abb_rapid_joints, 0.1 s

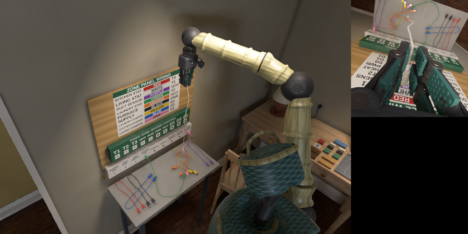R joints 152 8 47 70 -27 -92 18, 729 22 714, 6 3 -100, -35 94 0, 11. Torso joints 677. Camera -235 454 1332, 72 -29 -63, -34 -94 5
MoveAbsJ [151.7,8.4,47.2,69.6,-26.8,-91.8,18.5], vmax, fine, tool0;
g_MoveTo 11.5;
Set_torso [676.7];

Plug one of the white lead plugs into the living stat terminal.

g_MoveTo 0.0;
